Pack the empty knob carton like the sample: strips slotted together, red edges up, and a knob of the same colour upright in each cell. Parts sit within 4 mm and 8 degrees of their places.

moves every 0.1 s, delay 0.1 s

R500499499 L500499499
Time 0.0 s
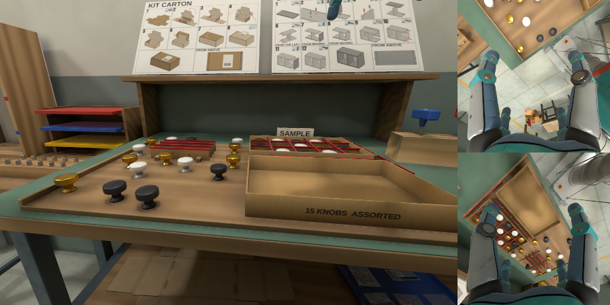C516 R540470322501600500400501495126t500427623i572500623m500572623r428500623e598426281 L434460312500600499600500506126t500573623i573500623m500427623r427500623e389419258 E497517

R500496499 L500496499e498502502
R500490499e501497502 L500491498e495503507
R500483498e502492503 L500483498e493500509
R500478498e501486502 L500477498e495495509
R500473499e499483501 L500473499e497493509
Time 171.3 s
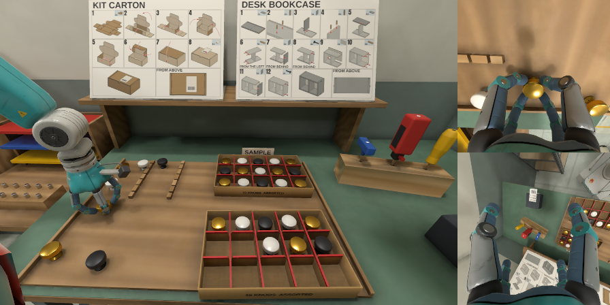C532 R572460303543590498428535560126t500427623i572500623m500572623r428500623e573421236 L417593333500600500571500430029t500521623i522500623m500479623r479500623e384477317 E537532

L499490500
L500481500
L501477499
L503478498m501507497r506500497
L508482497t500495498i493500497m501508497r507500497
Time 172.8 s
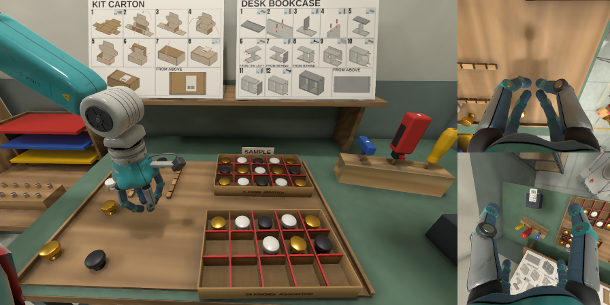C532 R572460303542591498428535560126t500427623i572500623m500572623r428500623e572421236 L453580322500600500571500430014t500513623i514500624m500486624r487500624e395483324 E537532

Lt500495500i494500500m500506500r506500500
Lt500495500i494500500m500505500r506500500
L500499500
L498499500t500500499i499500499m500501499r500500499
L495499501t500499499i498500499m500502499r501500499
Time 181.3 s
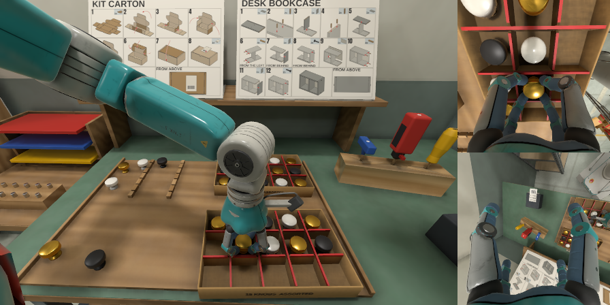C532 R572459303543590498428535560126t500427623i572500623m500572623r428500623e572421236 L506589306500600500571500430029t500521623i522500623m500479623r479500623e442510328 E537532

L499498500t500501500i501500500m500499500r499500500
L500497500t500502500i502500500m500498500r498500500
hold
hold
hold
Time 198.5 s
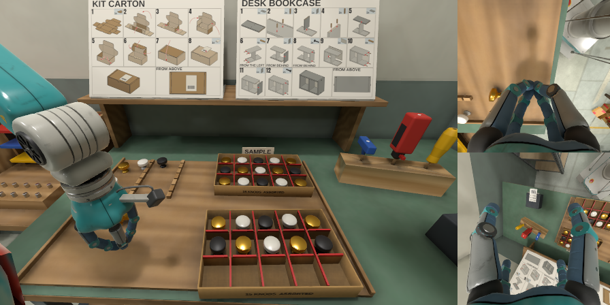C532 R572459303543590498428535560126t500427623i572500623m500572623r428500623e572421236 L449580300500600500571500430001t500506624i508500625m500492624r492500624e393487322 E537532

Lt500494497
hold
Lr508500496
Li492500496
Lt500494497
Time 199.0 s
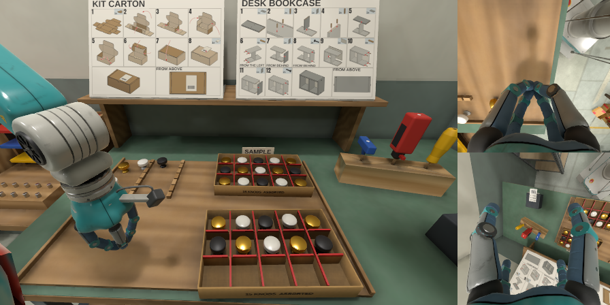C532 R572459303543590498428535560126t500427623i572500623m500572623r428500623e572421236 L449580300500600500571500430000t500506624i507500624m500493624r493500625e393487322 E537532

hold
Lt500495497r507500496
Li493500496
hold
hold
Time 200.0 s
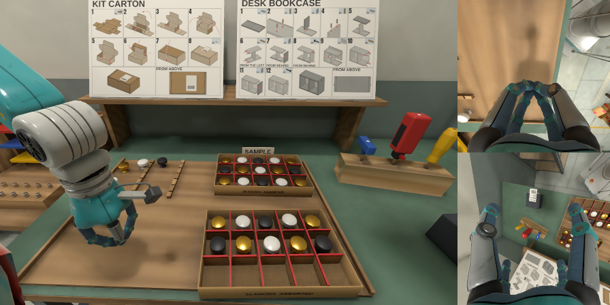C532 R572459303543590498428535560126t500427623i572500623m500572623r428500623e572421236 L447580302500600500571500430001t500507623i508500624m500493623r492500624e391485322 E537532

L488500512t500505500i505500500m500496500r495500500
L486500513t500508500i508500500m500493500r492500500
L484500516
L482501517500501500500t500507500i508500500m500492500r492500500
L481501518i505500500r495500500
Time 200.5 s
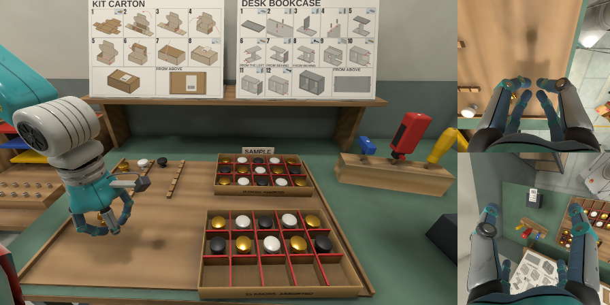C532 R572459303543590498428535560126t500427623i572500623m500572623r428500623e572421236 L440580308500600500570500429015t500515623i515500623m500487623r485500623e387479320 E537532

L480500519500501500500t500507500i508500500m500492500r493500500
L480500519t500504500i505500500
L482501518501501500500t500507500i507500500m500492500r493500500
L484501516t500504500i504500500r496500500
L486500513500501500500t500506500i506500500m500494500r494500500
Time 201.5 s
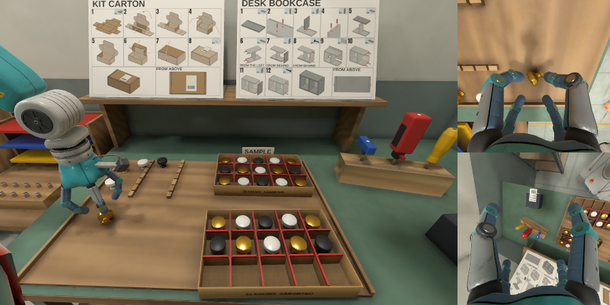C532 R572459303543590498428535560126t500427623i572500623m500572623r428500623e572421236 L424582325500600500568500427047t500530623i530500623m500470623r470500623e383470316 E537532

hold
L499501500
hold
L500500499
hold
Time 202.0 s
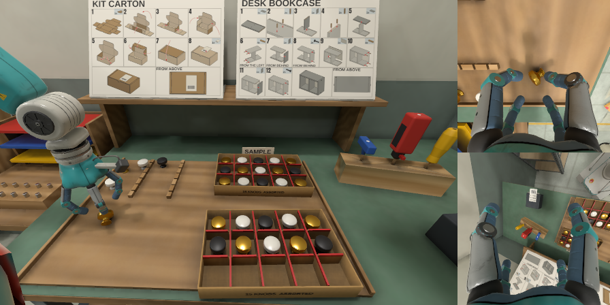C532 R572459303543590498428535560126t500427623i572500623m500572623r428500623e572421236 L423583326500600500568500427049t500531623i532500623m500469623r469500623e383470316 E537532

hold
hold
L499496500496503498500t500499500i497500499m500502500r502500499
L499494500492506496500t500496499i492500498m500507499r507500498
L498494503491507495500t500500501i499500500m500501500r501500500
L497496504490506494500t500497499i495500499m500505499r506500499
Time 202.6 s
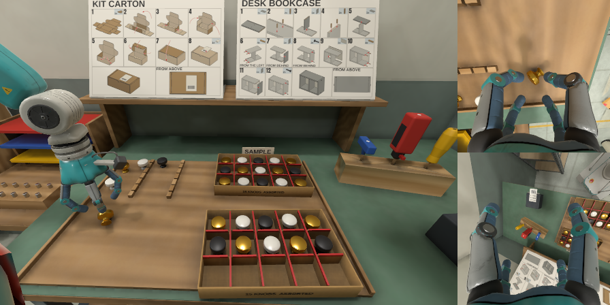C532 R572459303543590498428535560126t500427623i572500623m500572623r428500623e572421236 L423582326504600492564492424044t500529622i528500622m500472622r472500622e383469316 E537532

L497497505490506494500t500500501i501500501m500499501r499500501
L497498505491507494500t500497499i496500499m500504499r503500499
L497499505491507494500t500501501i502500501m500499501r498500501
L496499505491506494500
L496499505491506493500t500501501m500498501
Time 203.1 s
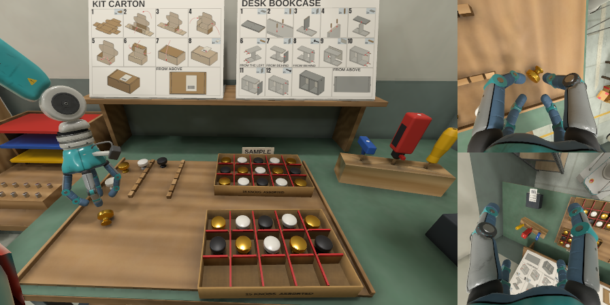C532 R572459303543590498428535560126t500427623i572500623m500572623r428500623e572421236 L421581329513596474553471420042t500528623i527500622m500473623r473500622e384470317 E537532

L496499505491506493500
L496500504491506493500m500499500
L497501505492506493500
L497503504494504495500e507512506
L497506502497502497500
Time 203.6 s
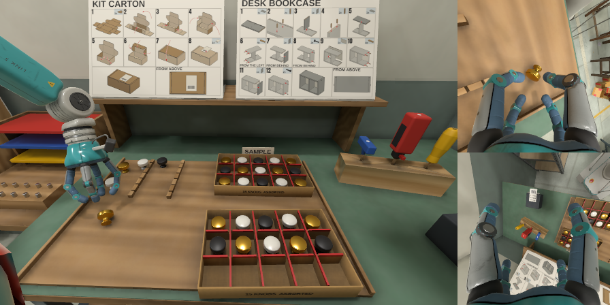C532 R572459303543590498428535560126t500427623i572500623m500572623r428500623e572421236 L419582331521588457540452422044t500529623i528500623m500472623r472500623e385476318 E537532

L500508499
L501508496
L501506496
L500503497
hold
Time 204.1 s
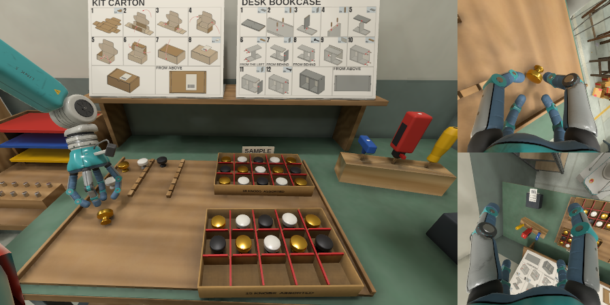C532 R573459304543590498429535561126t500427623i572500623m500572623r428500623e572421237 L420586332522587455538450422044t500529623i528500623m500471623r472500623e388480321 E537532

L500499499
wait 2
L501503497t500499500i499500500m500501500r501500500
L503507494
L503511492t500499500
L503512492
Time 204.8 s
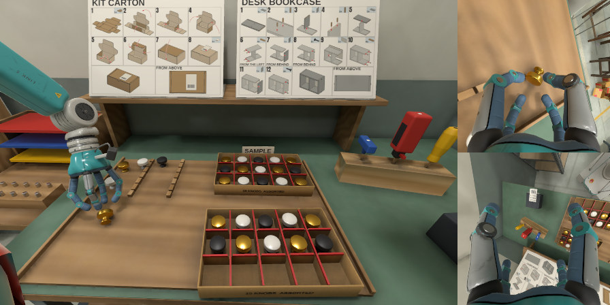C532 R573459304543590498429535561126t500427623i572500623m500572623r428500623e572421237 L420587331522587455538450422043t500528623i528500623m500472623r472500623e388481321 E537532

L502510494
L502507495
hold
hold
hold
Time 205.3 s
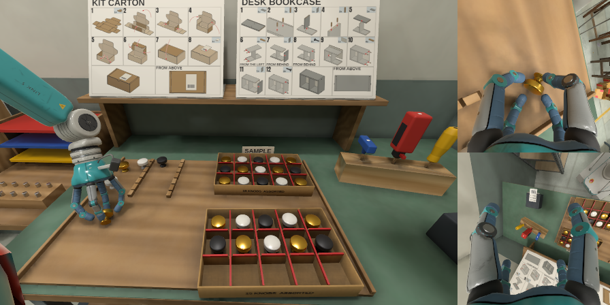C532 R573459304543590498429535561126t500427623i572500623m500572623r428500623e572421237 L422593328522587456538451422041t500528623i527500623m500474623r473500623e389484321 E537532

Lt500494500i495500500m500504501r504500500
hold
Lt500494499i495500500r504500500
Lt500494500i495500500m500505500r504500500
Lt500495500i495500500m500506500r505500500
Lt500495500i497500500m500506500r500500501
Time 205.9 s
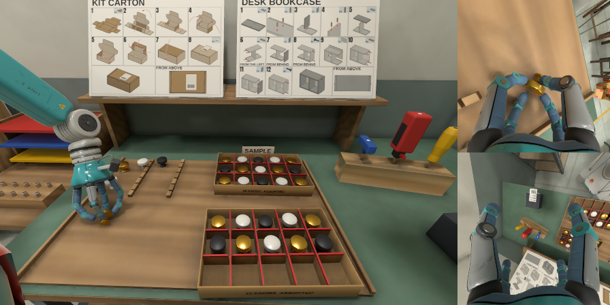C532 R573459304543590498429535561126t500427623i572500623m500572623r428500623e572421237 L422593328522587455538450422030t500521623i523500623m500478623r476500623e389485321 E537532

Lt500501500i500500499m500506500
Li500500499m500506499r500500499
Lt500497499i497500499m500502499r504500499
Lt500491497i490500497m500508496r510500496
Lt500488495i484500494m500513493r516500494
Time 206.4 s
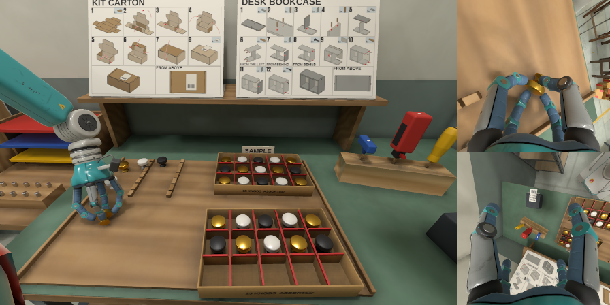C532 R573459304543590498429535561126t500427623i572500623m500572623r428500623e572421237 L422593328522587455538450422022t500520624i522500623m500484624r476500624e389485321 E537532

Lt500491496i486500494m500511494r514500494
Lm500510495
hold
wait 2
Le505498504
Le508496507
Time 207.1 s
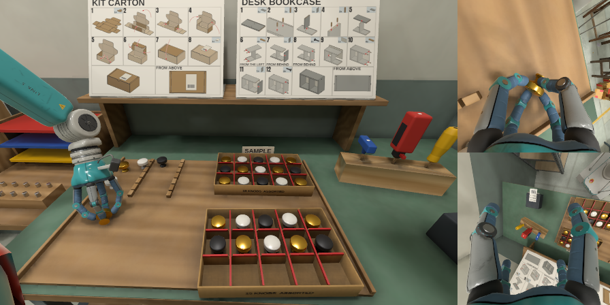C532 R573459304543590498429535561126t500427623i572500623m500572623r428500623e572421237 L422593328522587455538450422018t500517623i520500623m500486622r478500623e389485321 E537532

Le508497507
Le509495507
L500497499502500501500i486499494r514499494
L500491499505500503500
L500487499509500505500
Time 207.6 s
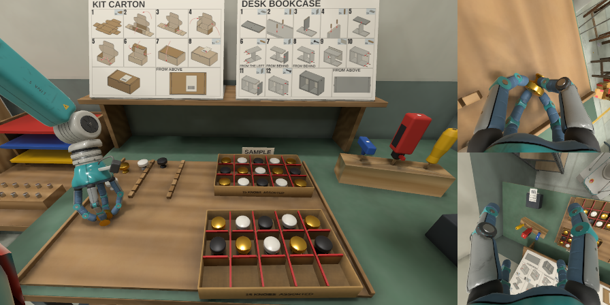C532 R572459303543590498428535560126t500427623i572500623m500572623r428500623e573421236 L422593327522587457538452421018t500517623i520500623m500486622r478500623e392481323 E537532

L500487499513500506500
L502490497514500507500t500491496i485499493m500511495r515499493
L505493495514500507500t500490495i483499492m500512494r517499492
L508496494514500507500t500489495i482499491m500514493r518499492
L508497494513500506500i482499491r518499492
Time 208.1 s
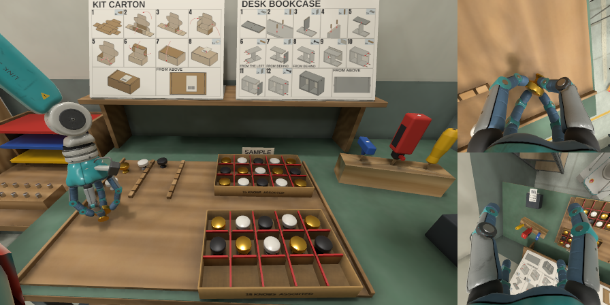C532 R572460303543590498428535560126t500427623i572500623m500572623r428500623e573421236 L422588326510597477542475413018t500517623i520500623m500486622r478500623e391471323 E537532

L507498495512500506500i482499491r518499492
L506499494513499506500i482499491r518499492
L508499494515499507500i482498491r518498492e501510501
L508499495516500507500i482498491r518498492
L509498496516500507500i482498491r518498492
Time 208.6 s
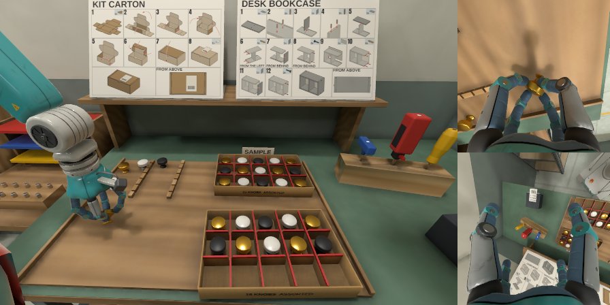C532 R572460303543590498428535560126t500427623i572500623m500572623r428500623e573421236 L426588323498600502544502410017t500517623i520500623m500486623r478500623e393471324 E537532

L508498495516499507500i482498491r518498492
L509499494516499507500i482498491r518498492
L508501494516500507500i482498491m500513493r518498492
L507503494515500507500i482498491r518498492
L509508489509499504500i481498491r518498492e531523512
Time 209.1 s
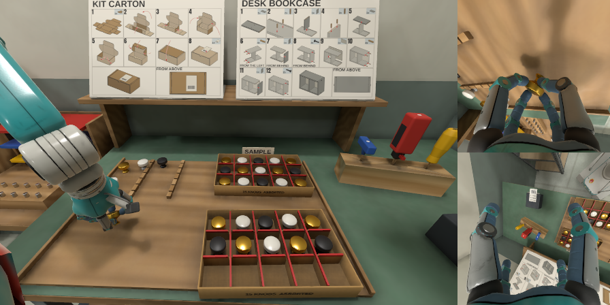C532 R572459303543590498428535560126t500427623i572500623m500572623r428500623e572421236 L431588321486595528542532415017t500517623i520500623m500486623r478500623e397483326 E537532

L508508489504500502500i481498491r518498492e553506523
L499500502505500503500i481498491r518498492e564489526
L494497508505500503500i481498491r518498492e548488517
L495499505504500502500i482498491r518497491e524500505
L498501499503500502500i481497490r518497491
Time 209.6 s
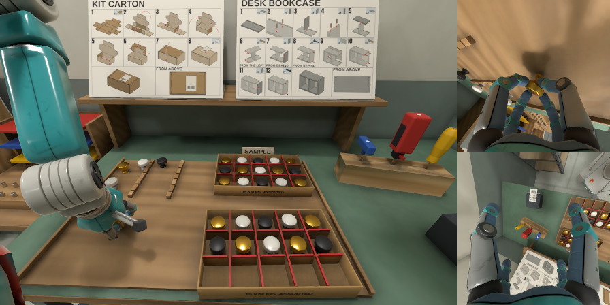C532 R573459303543590498428535560126t500427623i572500623m500572623r428500623e572421236 L432590321479588543539548421017t500517623i520500623m500486623r478500623e421485335 E537532

L499501499i481497490r518497491
L500502499501500501500t500492496i486498493m500510495r514498494
Lt500497499i495499498m500504498r505499498
Lt500501500i501500500m500499500r499500500
Lt500503500i502500500m500498500r498500500
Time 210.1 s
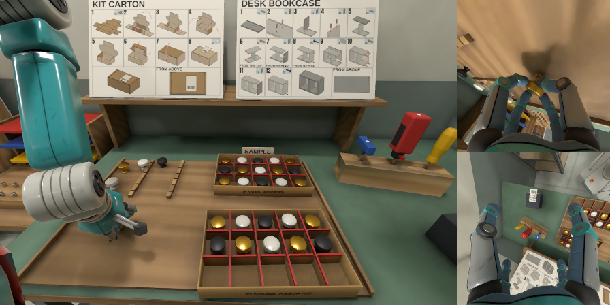C532 R572459303543590498428535560126t500427623i572500623m500572623r428500623e572421236 L432591321477586547537552423018t500517623i520500623m500486623r478500623e424488335 E537532

Lt500504500i503500500m500497500r497500500
Lt500506501i504500500m500496500r496500500
Lt500512501i509500500m500487500r492500500
Lt500512501i506500500m500486500r495500500
Lt500510500i503500500m500491500r499500500
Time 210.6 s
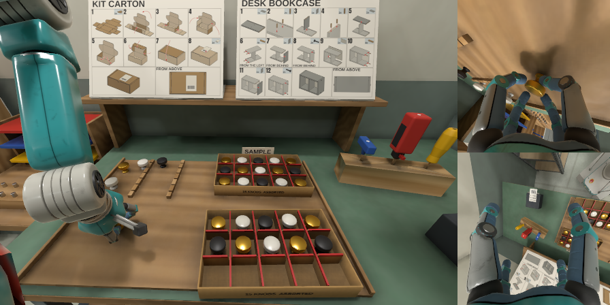C532 R572459303543590498428535560126t500427623i572500623m500572623r428500623e572421236 L432591321477586546537552423029t500523623i525500623m500480623r473500623e424488335 E537532

Lt500504500r501500500
L500498499t500499500r501500500
L501494497t500497500e494501498
L502489494t500498500i501500500r499500500e490499498
L503484491e488497498
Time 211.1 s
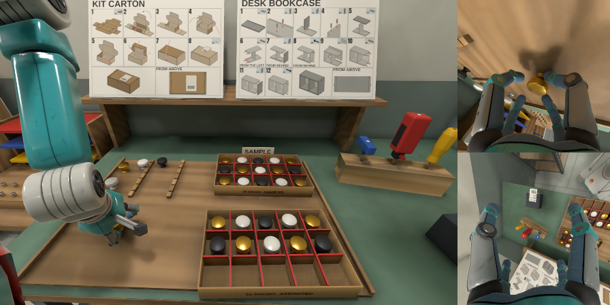C532 R572459303543590498428535560126t500427623i572500623m500572623r428500623e572421236 L432590320477586546537551423045t500530623i529500623m500471623r471500623e423488335 E537532

L504480490e486495498
L503482491e488496498
L502487493m500499501e492499498
L502492496
L501496498m500499500
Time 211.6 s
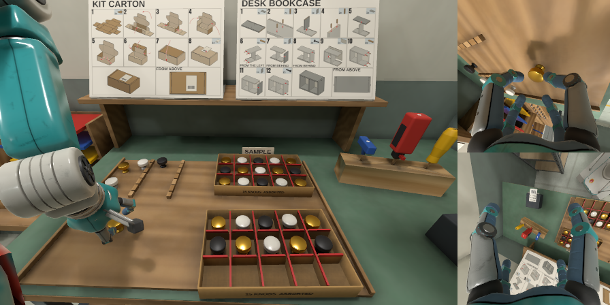C532 R572459303543590498428535560126t500427623i572500623m500572623r428500623e572421236 L434582316477586546537551423045t500530623i530500623m500471623r471500623e417486334 E537532

hold
hold
hold
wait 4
L499500501497497496500e486494497
L498501503493494493500e472488493
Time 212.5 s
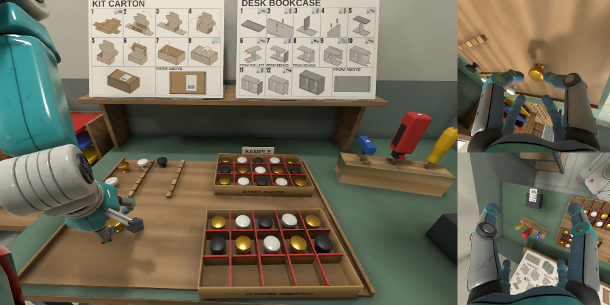C532 R573460304543590498429535561126t500427623i572500623m500572623r428500623e572422237 L435582317478586546538551422046t500530623i530500623m500470623r471500623e417487335 E537532

L497501504492493493500
L497501504492493493500e476487492
L498501504491493493500e475488490
L497501503491494493500t500499500i499500500r501500500e480488491
L497501503491494493500m500501500
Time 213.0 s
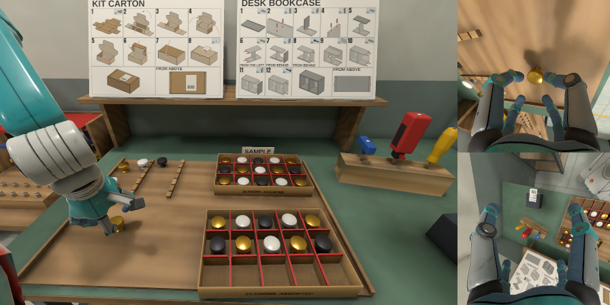C532 R573460304543590498429535561126t500427623i572500623m500572623r428500623e572422237 L434584319485595529554532422046t500530623i530500623m500470623r471500623e403480331 E537532

L497501504490493493500
L498501504490493493500
L498501504490494494500
L497501503490494494500
L497501503491494494500
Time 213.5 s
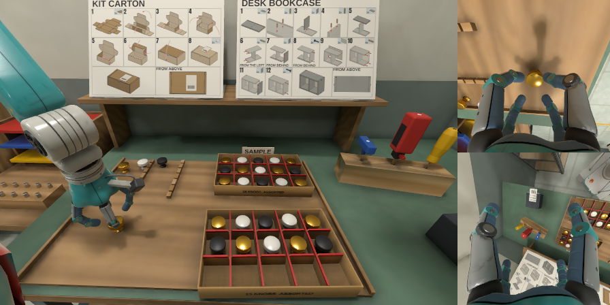C532 R573460304543590498429535561126t500427623i572500623m500572623r428500623e572422237 L433585320495599509566510426044t500529623i529500623m500471623r471500623e397473328 E537532

L498501503493496496500
L499500502496498498500
L499499501498499499500
L499499500
hold
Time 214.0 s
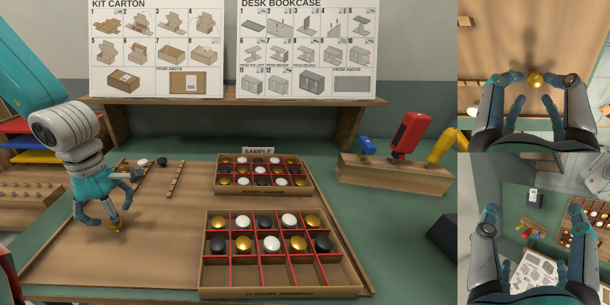C532 R573460304543590498429535561126t500427623i572500623m500572623r428500623e572422237 L432586321500600500571500429044t500529623i529500623m500471623r471500623e396470327 E537532

hold
L500506497t500498499i497500499m500502499r503500499
L499513495t500494498i492500497m500507498r508500497
L499514497t500499500i498500500m500501500r502500500
L500511499t500496499i495500499m500505499r505500499
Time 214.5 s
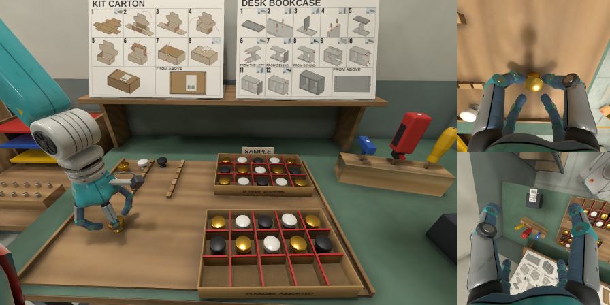C532 R573460304543590498429535561126t500427623i572500623m500572623r428500623e572422237 L432590320500600500571500429037t500525622i525500622m500474622r476500622e397473328 E537532

L500506499t500501501i503500501m500499501r498500501
Lt500498500i497500500m500503500r503500500
Lt500496499i494500498m500506499r506500498
Lt500497501i498500501m500502501r502500501
Lt500497501i500500501m500502501r500500501
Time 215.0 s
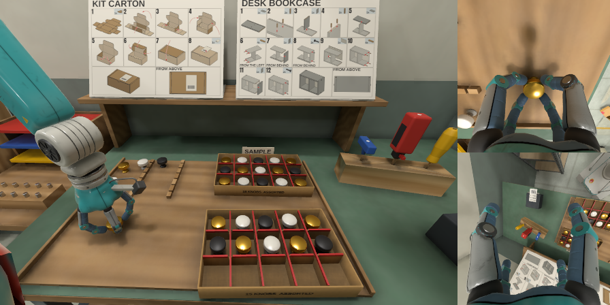C532 R573460304543590498429535561126t500427623i572500623m500572623r428500623e572422237 L432593320500600500571500429032t500523622i523500622m500478622r478500622e398476329 E537532

Lt500499500i499500500m500501500r501500500
L499499500t500497498i493500497m500507497r507500497
hold
Lt500494498i492500498m500509497r508500498
Lm500508498
hold
Lm500508497
L500498500
L500491500
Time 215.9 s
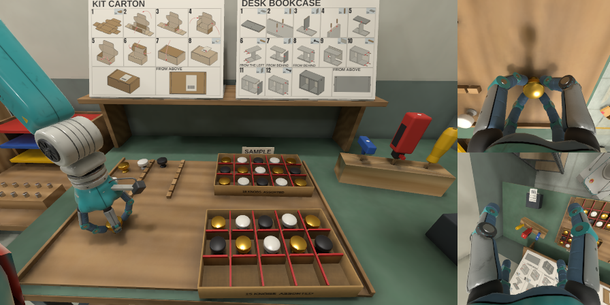C532 R573460304543590498429535561126t500427623i572500623m500572623r428500623e572422237 L432593320500600500571500429030t500522623i522500623m500479623r479500623e398476329 E537532

L500482499
L500478499
L501478499
L506482498
L513487496
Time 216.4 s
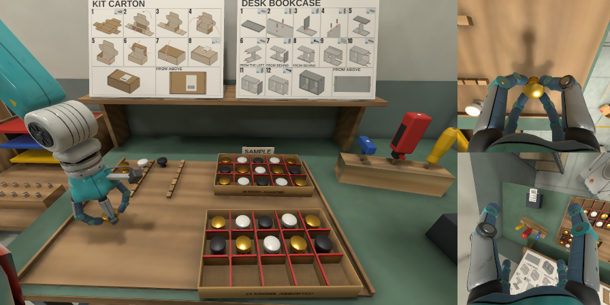C532 R573460304543590498429535561126t500427623i572500623m500572623r428500623e572422237 L432585320500600500571500429030t500522623i522500623m500479623r479500623e395469327 E537532

L521491495
L528494493
L536497490
L543498488e534516517
L548498487e541516518
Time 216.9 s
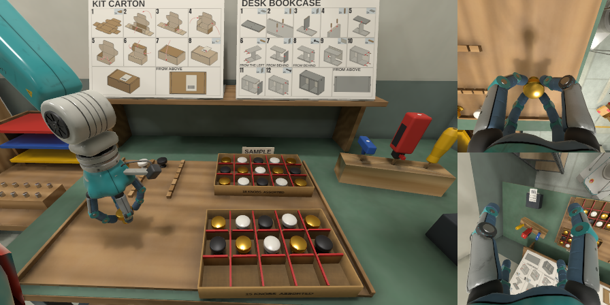C532 R573460304543590498429535561126t500427623i572500623m500572623r428500623e572422237 L445581317500600500571500429030t500522623i522500623m500479623r479500623e401471330 E537532

L549497488
L550497487
L550497486
L550498487
L549498487e548513503
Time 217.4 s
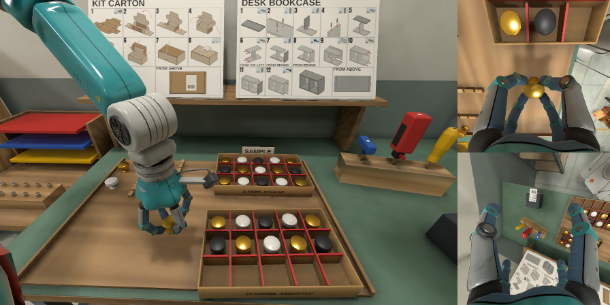C532 R573460304543590498429535561126t500427623i572500623m500572623r428500623e572422237 L472580311500600500570500429030t500522623i522500623m500479623r479500623e424480338 E537532

L549497487e547509501
L550497487
L549498486
L549497486
L549497487
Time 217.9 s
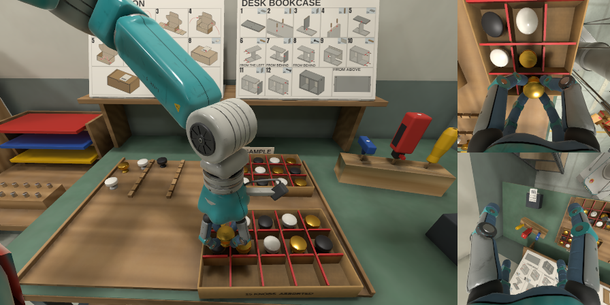C532 R573460304543590498429535561126t500427623i572500623m500572623r428500623e572422237 L500580304500600500570500429030t500522623i522500623m500479623r479500623e450487337 E537532

L549497487
L549497487
L549498487
L548498487e538505479
L545498488e537504477
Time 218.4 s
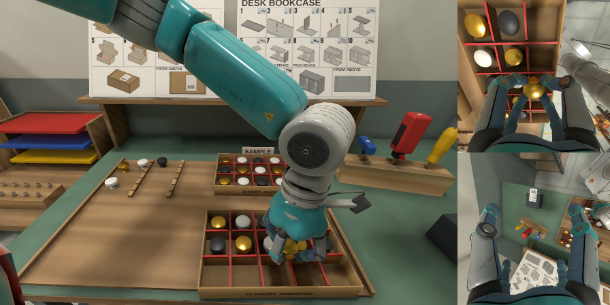C532 R573460304543590498429535561126t500427623i572500623m500572623r428500623e572422237 L527580297500600500570501429030t500522623i522500623m500479623r479500623e472492329 E537532

L538498490
L528500492499500499500
L518502495
L509504497i494500498m500509496r506500498
L503503499
